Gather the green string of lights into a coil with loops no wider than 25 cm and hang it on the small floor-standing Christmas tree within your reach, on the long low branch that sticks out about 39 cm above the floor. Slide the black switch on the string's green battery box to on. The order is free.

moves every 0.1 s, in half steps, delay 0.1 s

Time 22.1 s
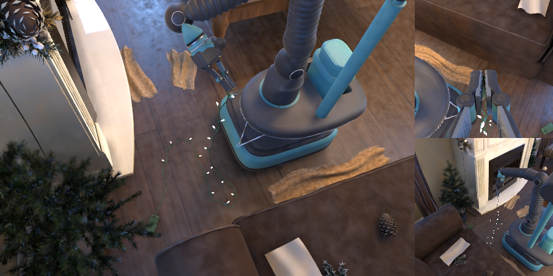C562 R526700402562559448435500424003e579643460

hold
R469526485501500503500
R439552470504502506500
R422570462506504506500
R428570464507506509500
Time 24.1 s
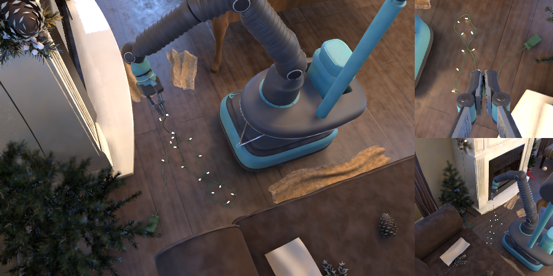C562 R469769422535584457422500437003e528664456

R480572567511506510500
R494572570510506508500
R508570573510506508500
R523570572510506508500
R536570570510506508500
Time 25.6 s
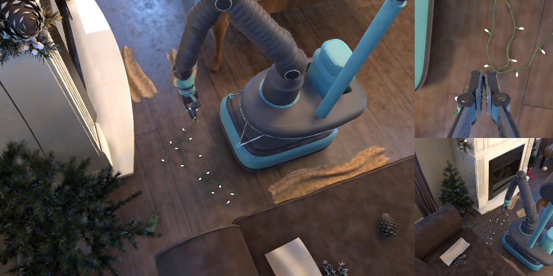C562 R502819443518594471414501450003e519672461

R531552413498502499500
R522556414
R519562418
R518566421
R517568423
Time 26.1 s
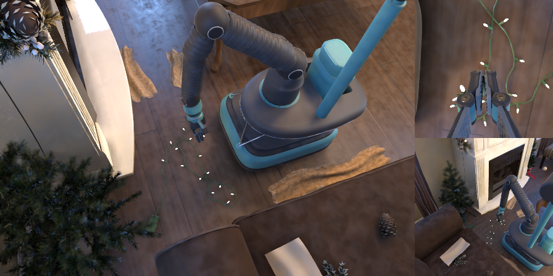C562 R509835422518594471413501450003e511684442

R514570424
R512572426
R505574425
R498576427
R493578430
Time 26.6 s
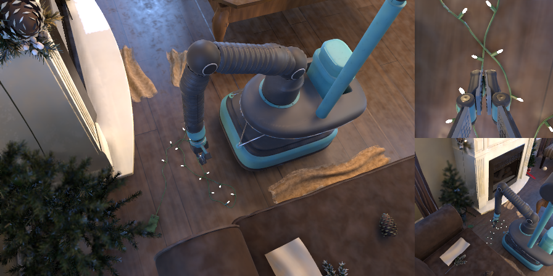C562 R512854403518594471413501450003e507703422

R488580434
R484580437
R480576444
R473566452
R472548466
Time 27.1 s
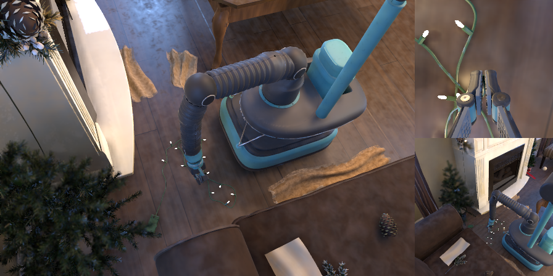C562 R508874388518594471413501450003e506723410

R476528479
R484510490499502502500
hold
hold
hold
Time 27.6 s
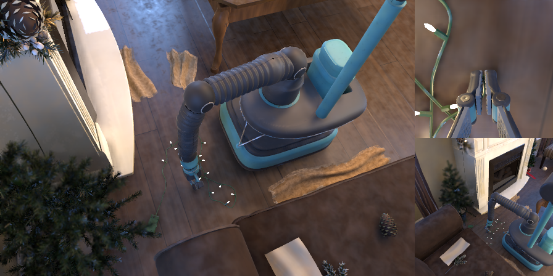C562 R505878386517594470413500451003e505727409

R500500500500500500540
R500500500500500500540
R500500500500500500540
R500500500500500500540
R500500500500500500540
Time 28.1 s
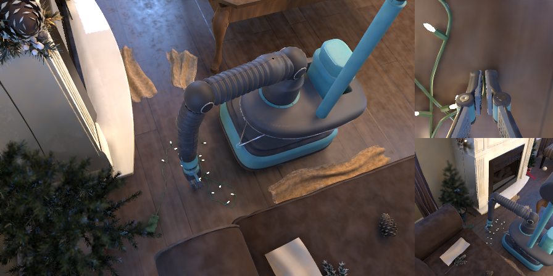C562 R505878386517594470413500451014e505727409

R500500500500500500531
hold
hold
hold
hold
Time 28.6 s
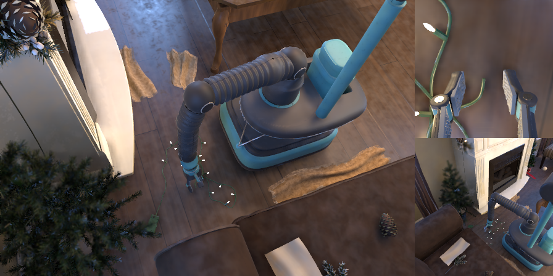C562 R505878386517594471413500451045e505727409

hold
R500494500
R500486500
R501464498
R504442499500498500500
